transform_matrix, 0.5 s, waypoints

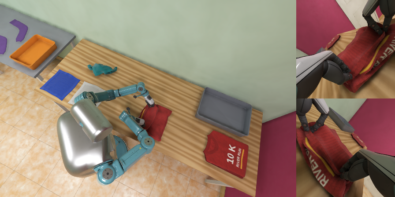R 403 31 42, 11 -8 -99, 82 -56 13, 0, tips 11 38 125, 22 48 125, 4 52 126. L 549 160 42, 6 -12 -99, -46 88 -14, 0, tips 17 -36 124, 21 -51 126, 7 -50 125. Base. Camera 221 -284 1296, 24 37 -90, 91 -41 8
right matrix: 0.566 0.817 0.109 0.403 0.825 -0.560 -0.079 0.031 -0.003 0.134 -0.991 0.042; gripper: 0.000; thumb: 0.011 0.038 0.125; index: 0.022 0.048 0.125; middle: 0.004 0.052 0.126
left matrix: -0.885 -0.461 0.063 0.549 -0.465 0.877 -0.120 0.160 0.000 -0.135 -0.991 0.042; gripper: 0.000; thumb: 0.017 -0.036 0.124; index: 0.021 -0.051 0.126; middle: 0.007 -0.050 0.125
base: 0.000 0.000 0.000

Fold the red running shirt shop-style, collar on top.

right matrix: 0.566 0.818 0.102 0.403 0.825 -0.561 -0.070 0.031 0.000 0.124 -0.992 0.043; gripper: 0.039; thumb: 0.015 0.017 0.124; index: 0.021 0.073 0.126; middle: 0.004 0.073 0.125
left matrix: -0.885 -0.462 0.058 0.549 -0.465 0.878 -0.112 0.159 0.001 -0.127 -0.992 0.043; gripper: 0.042; thumb: 0.015 -0.017 0.124; index: 0.021 -0.076 0.125; middle: 0.004 -0.076 0.125
